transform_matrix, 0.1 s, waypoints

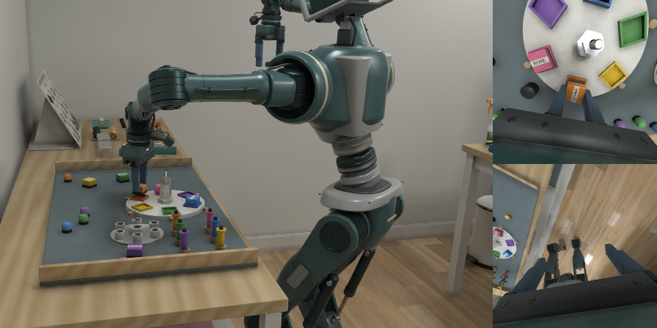R 378 -174 389, 0 0 -100, 0 -100 0, 110. L 454 353 64, 0 0 -100, -36 93 0, 31. Base. Camera -640 1410 557, 55 -79 -27, -82 -58 4
right matrix: 1.000 0.001 0.000 0.378 0.001 -1.000 0.000 -0.174 0.000 0.000 -1.000 0.389; gripper: 0.110
left matrix: -0.931 -0.364 -0.001 0.454 -0.364 0.931 0.004 0.353 -0.001 0.004 -1.000 0.064; gripper: 0.031
base: 0.000 0.000 0.000

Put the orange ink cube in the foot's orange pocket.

right matrix: 1.000 0.000 0.000 0.378 0.000 -1.000 0.000 -0.174 0.000 0.000 -1.000 0.389
left matrix: -0.931 -0.364 0.001 0.455 -0.364 0.931 0.004 0.353 -0.002 0.003 -1.000 0.057; gripper: 0.022
